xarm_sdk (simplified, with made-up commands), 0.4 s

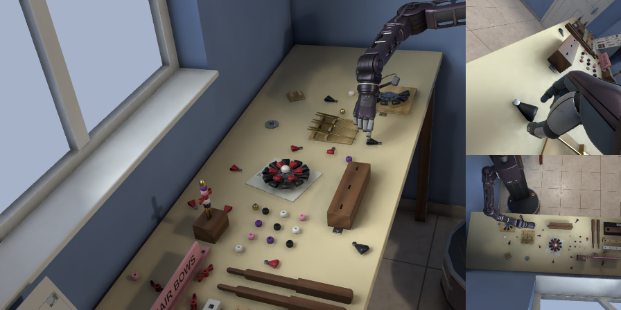R 537 50 38, 0 1 -100, 26 96 1, 23, tips 12 15 105, 13 64 105, 5 36 62, -8 34 55, -18 33 50. Base. Camera 730 1578 1021, 13 -82 -55, -99 -6 -13
arm.set_servo_cartesian([537.2, 50.3, 37.6, 179.7, 0.0, 164.8])
arm.set_gripper_position(240)
arm.move_thumb(12.5, 14.6, 104.7)
arm.move_index(12.5, 63.7, 105.1)
arm.move_middle(4.8, 36.1, 62.3)
arm.move_ring(-8.3, 33.7, 55.4)
arm.move_little(-18.0, 32.6, 49.5)
base.move(0.0, 0.0, 0.0)

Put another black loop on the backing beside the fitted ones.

arm.set_servo_cartesian([532.8, 56.7, 14.2, 178.4, 0.0, 164.5])
arm.set_gripper_position(124)
arm.move_thumb(12.6, 22.5, 104.7)
arm.move_index(12.6, 56.4, 105.2)
arm.move_middle(4.8, 36.1, 62.4)
arm.move_ring(-8.4, 33.5, 54.8)
arm.move_little(-17.8, 32.6, 49.6)
